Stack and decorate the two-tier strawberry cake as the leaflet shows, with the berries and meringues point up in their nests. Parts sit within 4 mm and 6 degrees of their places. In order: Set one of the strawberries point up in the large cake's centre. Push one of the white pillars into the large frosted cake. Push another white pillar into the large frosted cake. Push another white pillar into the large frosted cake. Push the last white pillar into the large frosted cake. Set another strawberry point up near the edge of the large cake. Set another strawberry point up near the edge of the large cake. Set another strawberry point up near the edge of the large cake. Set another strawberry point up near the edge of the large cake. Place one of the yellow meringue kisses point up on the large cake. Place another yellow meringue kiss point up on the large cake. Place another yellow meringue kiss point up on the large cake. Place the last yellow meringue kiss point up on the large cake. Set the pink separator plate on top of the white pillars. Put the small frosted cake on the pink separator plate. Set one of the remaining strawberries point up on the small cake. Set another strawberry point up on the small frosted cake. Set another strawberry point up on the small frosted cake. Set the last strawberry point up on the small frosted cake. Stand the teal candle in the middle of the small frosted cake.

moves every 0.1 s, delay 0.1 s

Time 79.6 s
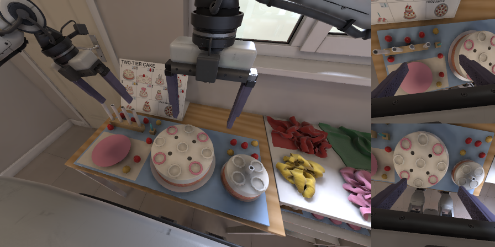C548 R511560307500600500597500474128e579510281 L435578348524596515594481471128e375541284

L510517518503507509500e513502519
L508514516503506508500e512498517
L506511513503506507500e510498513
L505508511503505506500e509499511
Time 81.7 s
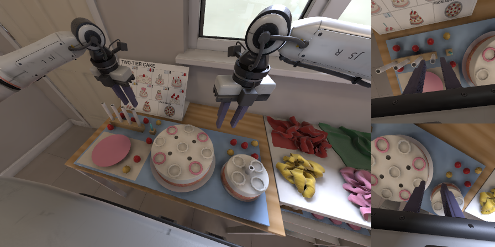C548 R538586323497600507599502512036e602526274 L440590358505599514596500472036e385541297

R534539519504486500500 L500509500
R532540519504487500500 L501507500500499500500
R529543517503488500500
R526544516502490500500 L499501500
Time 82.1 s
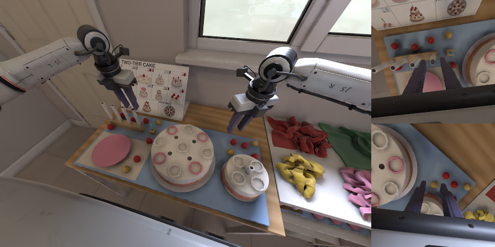C548 R552603331495599511595501532036e608536270 L440594358504599513597500474036e386542297

R520542512502492500500
R513536508502495500500
R506528504
R502520501501499499500
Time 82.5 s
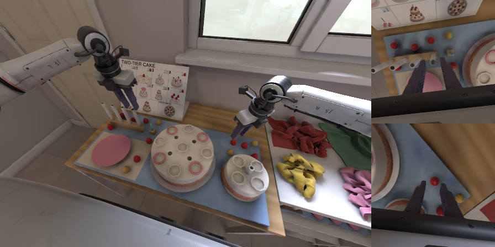C548 R560621336494599512591501541036e609544269 L440594358504599513596500474036e386542297

R500511500
hold
hold
hold
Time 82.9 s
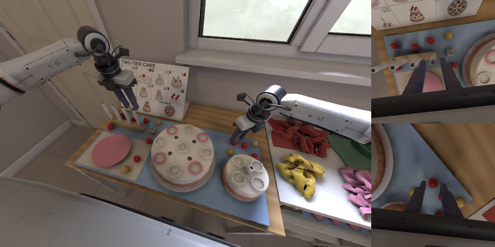C548 R560625336494599513591500542036e609545269 L440594358504599513596500474036e386542297

R500512501
R500523502e496509502
R499522502500500501500e497507501
R499512501
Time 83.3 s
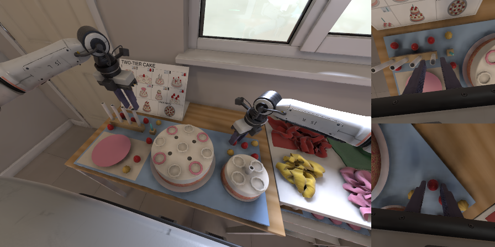C548 R560632337494599513591500542036e608548269 L440594358504599513597500474036e386542297

hold
hold
R500500500
R500500500500500500491
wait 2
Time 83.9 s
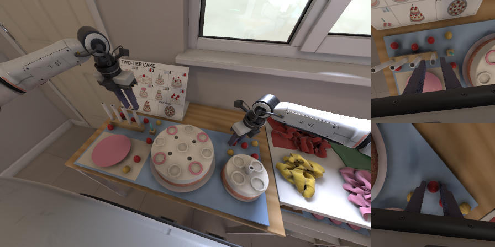C548 R560633337494599513591500542036e608549269 L440594358504599513596500474036e386542297

hold
hold
hold
R500496500
R500490500500500500497
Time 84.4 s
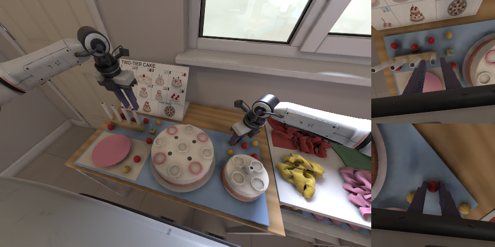C548 R560633337494599513591500542029e608548269 L440594358504599513596500474036e386542297

R499481500
R497473499
R490466497500501500500
R480461494499502500500
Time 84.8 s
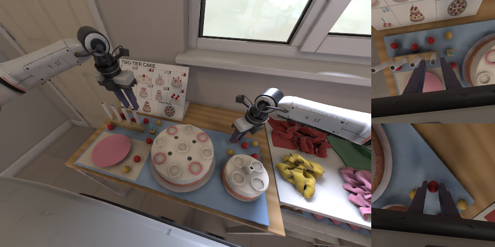C548 R559625336494599513591500542028e609545269 L440594358504599513596500474036e386542297

R470462491499503500500
R462467489500503500500
R457474486500503500500
R454480485500504500500
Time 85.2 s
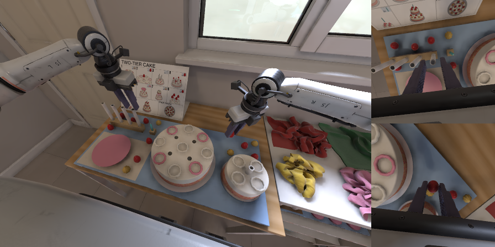C548 R545608332494599513593500538028e604537274 L440594358503599513596500474036e386542297

R452485486500504500500
R451489485499504500500
R450493484499503500500
R450497484500503500500
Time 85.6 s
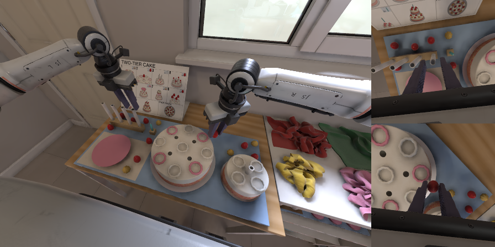C548 R524602325496599513595500532028e591534282 L440594358503599513596500474036e386542297

R450500485500504501500
R450503485500504501500
R458506488500503500500
R473508492500502500500
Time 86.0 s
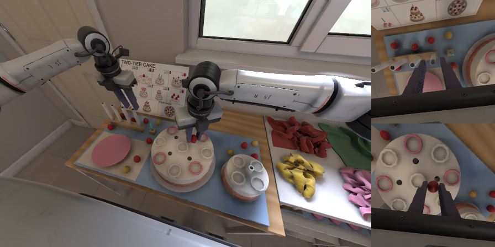C548 R502603319496599513596500527028e575534287 L440594358503599513597500474036e386542297

R487508496
R495508498
R498505499500500501500
R500502500
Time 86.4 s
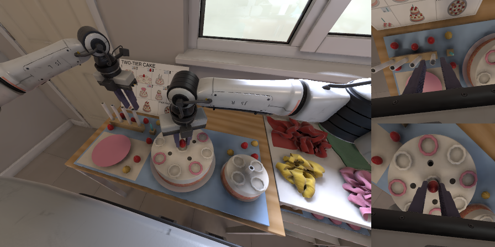C548 R497606317496599513597500526028e572535288 L440594358504599513596500474036e386542297

hold
hold
hold
R500505501 L500515500500500500489
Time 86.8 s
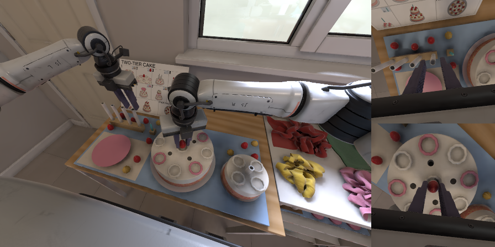C548 R497606317496599513597501526028e572535288 L440594358504599513596500474036e386542297

R500510502 L499529500
R500510501 L499526500
R500506500 L500514500
R500503499 L500505500
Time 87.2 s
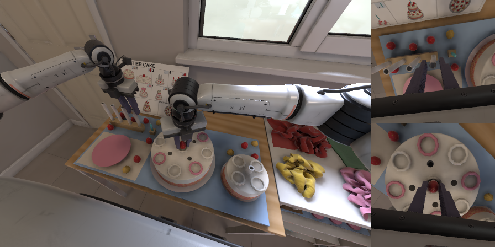C548 R497609317496599513597501526028e572537288 L440603358504599513596500474025e385545296

R500501500
hold
R500500500500500500507 L500500500500501500475
hold
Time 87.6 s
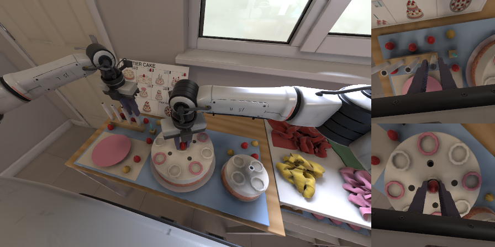C548 R497610317496599513597501526028e572537288 L440604358504599513596500474025e385545296

hold
hold
R500498500 L500499500
R500491500 L500493500
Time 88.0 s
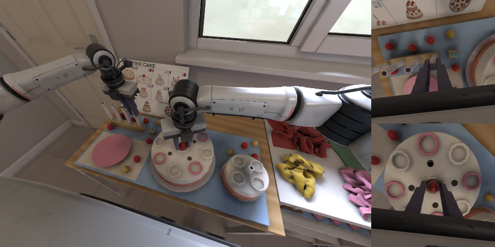C548 R497610317496599513597501526035e572537288 L440604358504599513596500473015e385545296

R501484500 L500485500
R505482501 L500474500
R511484503500501500500 L501467500
R524487505501502500500 L506463497
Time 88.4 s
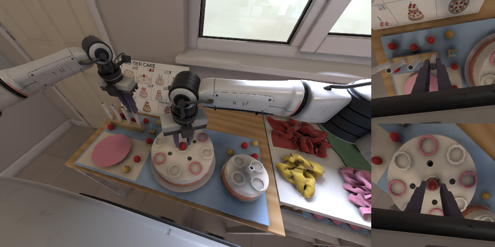C548 R498604318496599514597501525035e574534287 L440596358504599514596500473015e386542297

R537491507501503500500 L512464493501500500500
R545495509501503500500 L524467486502502499500
R548500509501503500500 L535473480502503499500
R549504509501503500500 L543480476503503499500
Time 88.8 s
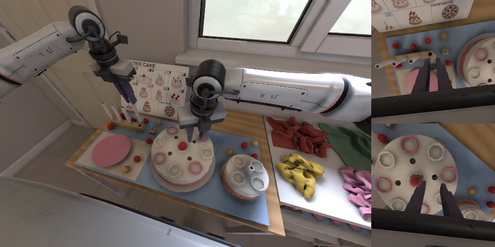C548 R515600321496599515598501521035e589533282 L447581354505599516596500471015e389539300

R549507510501503500500 L546485474504503498500
R549508510501503500500 L547490472504504498500
R548510509501504499500 L548494472503504498500
R548513509501504499500e527502479 L549496473503504498500e525491517
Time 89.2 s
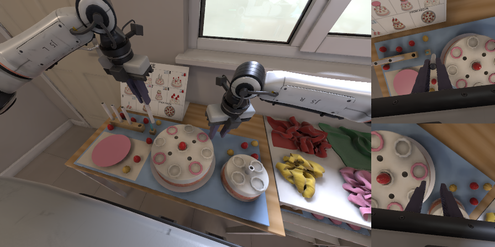C548 R536603325496598517599501517035e604535274 L467575342508597522594500466015e398537307

R547515509501503500500 L549499473503504498500e528485516
R547516509502503500500 L549501472504504498500e531487516
R546518509502503500500 L548503472504504498500e538496517
R543521509501503500500 L548505472503504498500e541498516
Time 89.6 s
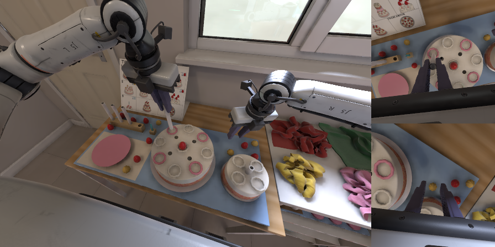C548 R554609329497598519599500512035e612537267 L486574332511596526592500462015e407533312

R539525508501503500500 L545508474503503498500
R529524506 L534509481503503498500
R517519504501501499500 L521508488
R506516501 L509508494
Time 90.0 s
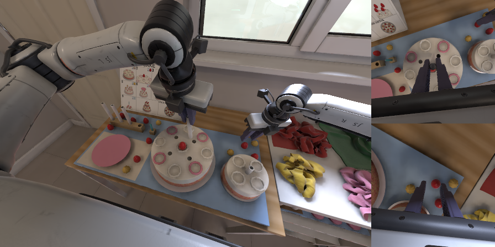C548 R571620332498598520600501509035e618542260 L506578321514594531590500457015e426533319

R502513500 L503507498
R500508500
hold
hold
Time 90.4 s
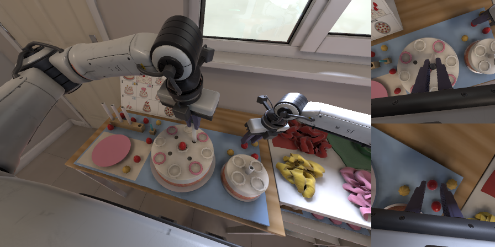C548 R572625333498598521600500508035e618544260 L507580319515594530590500457015e427534319

hold
L500503500501500500500
L500506500
L499505499
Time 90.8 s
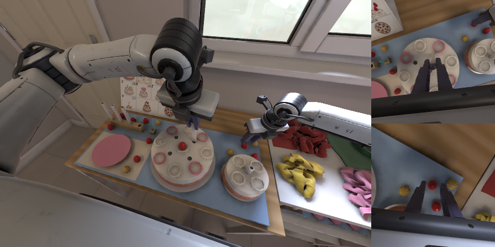C548 R572624333498598521600500508035e618544260 L507581319515594531590500457015e427534319

L499503498
L499502498
L500502500499500501500
L502501505495500503500
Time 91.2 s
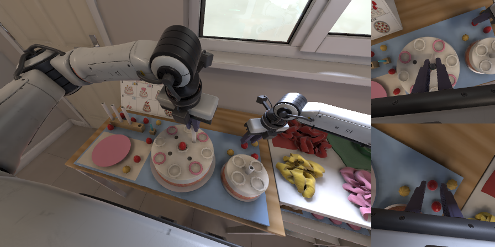C548 R572624333498598521600500508035e618544260 L507582319515594531590500457015e427535319

L505501510490500505500
L507502513487500506500
L506503513488500505500e512495501
Re500500500 L503502508
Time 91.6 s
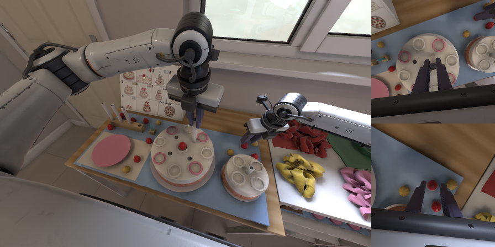C548 R572624333498598521600500508035e618543260 L509582324506599514590500457015e432533319

L502500503499500500500
hold
L500501500
L500501500
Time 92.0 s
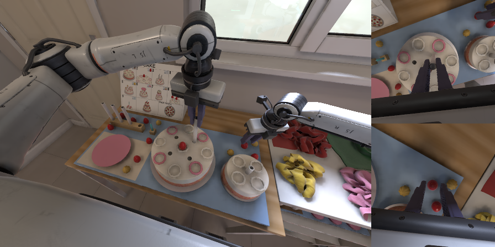C548 R572624332498598521600500508035e618544260 L510583325506599513590500457015e432533319

L499510501
L500521501
L500531500
L500535500
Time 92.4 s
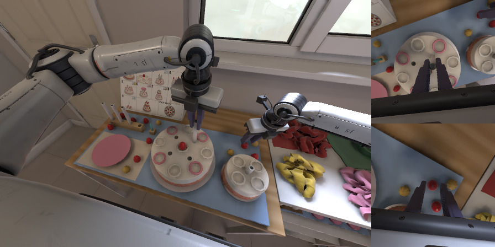C548 R572624333498598521600500508035e618544260 L510591325506599513590500457015e431537319

L500530500
L500521500500500501521
L500510500
L500503500500500500500
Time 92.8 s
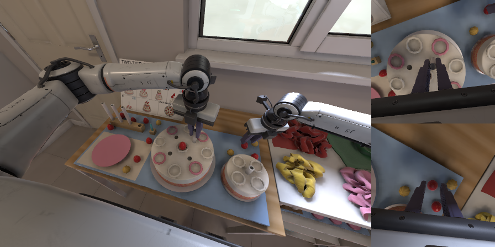C548 R572624333498598521600500508035e618544260 L510601325505599513590501457015e431541319

hold
R500500500
hold
L500498500
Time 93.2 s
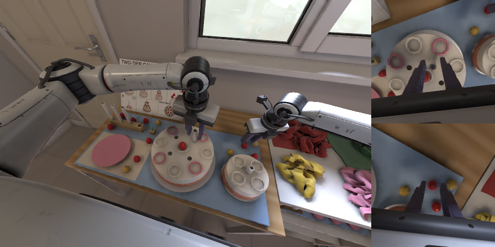C548 R572624333498598521600500508035e618544260 L510601325506599513590500457036e431542319

L500490500
L499481500
L497476501
L492476504500499500500
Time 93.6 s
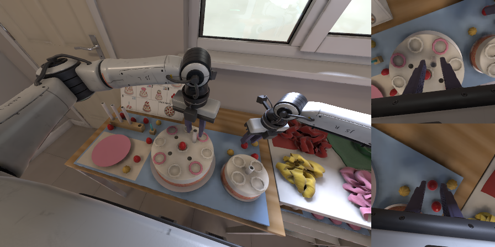C548 R572624333498598521600500508035e618544260 L509594325506599513590500457036e431538319

L481477509500497500500
L470478514500496500500
L461483517500496500500
L456488519500495500500
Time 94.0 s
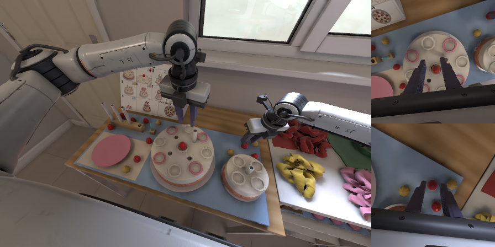C548 R572624333498598521600500508035e618544260 L497585330506599513592500462036e420534317

L454493521500494501500
L454496521500494501500
L454499521500495500500
L454501521500495500500
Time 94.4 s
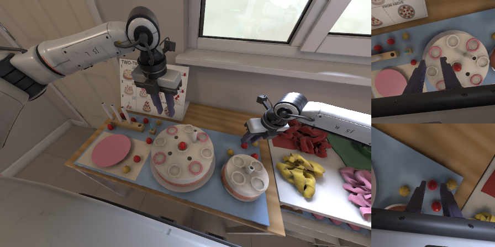C548 R572624333498598521600500508035e618544260 L477583339505599514595500470036e404535311

L454502521500494500500
L454503521500494501500
L453504521500494501500
L454506521500494500500
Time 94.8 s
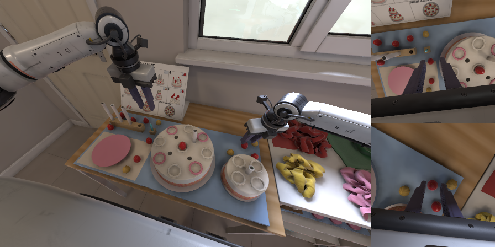C548 R572624333498598521600500508035e618544260 L459584347503599514597500477036e394536304

L454507521500494500500
L454509521500495501500
L455511521501495501500
L457512519501495500500
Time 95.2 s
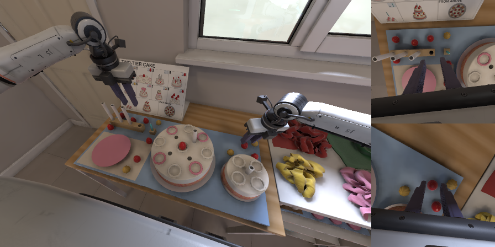C548 R572624333498598521600500508035e618544260 L437588358502599514599500486036e384538295

L468511514500496500500
L481510509500497501500
L492511504
L497510501
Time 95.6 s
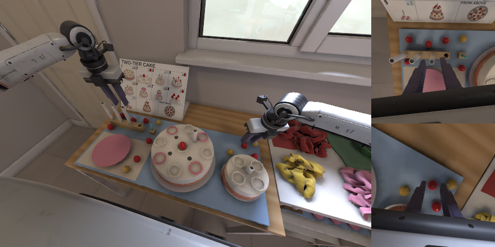C548 R572624333498598521600500508035e618544260 L427593362501599514600500490036e382539293

hold
hold
L501500500
hold
L501503500500500500489
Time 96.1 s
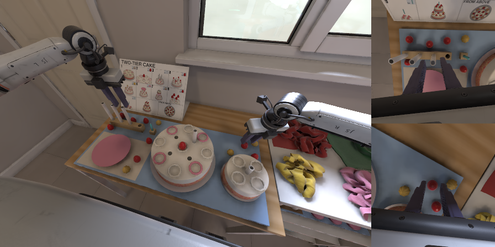C548 R572624333498598521600500508035e618544260 L427594362501599514600500490036e382539293

L500515500
L500526500500500499500
L499523500
L499514500
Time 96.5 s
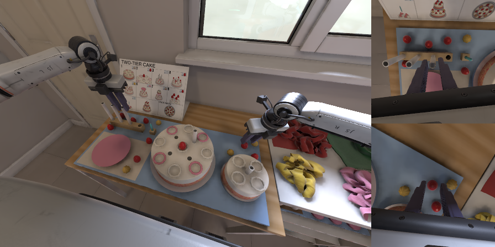C548 R572624332498598521600500508035e618544260 L427603362502599514600500491025e381541292

L500506500
hold
hold
L500499500500500500475
hold
